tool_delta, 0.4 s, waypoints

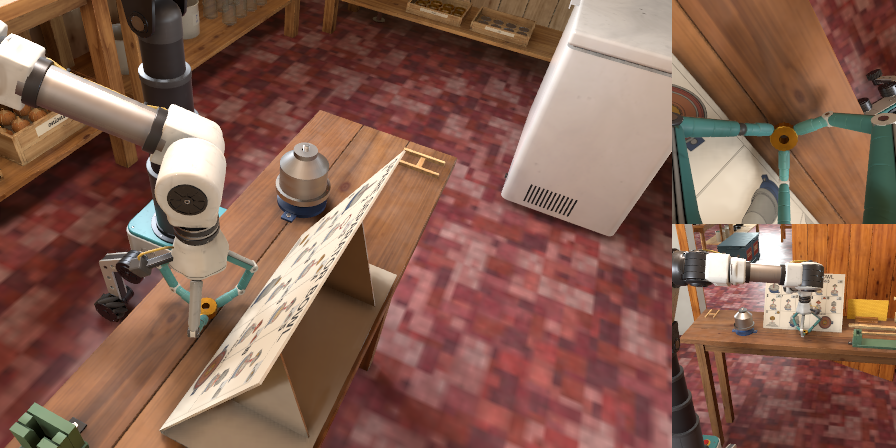R -130 722 494, 0 100 0, -3 0 100, 30, tips 0 -21 166, 18 11 166, -19 11 166. Base. Camera 715, 8 70 71, 99 -11 0

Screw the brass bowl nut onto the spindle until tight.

R487525397500500456485t500510495i487493494m512493494 B500500500
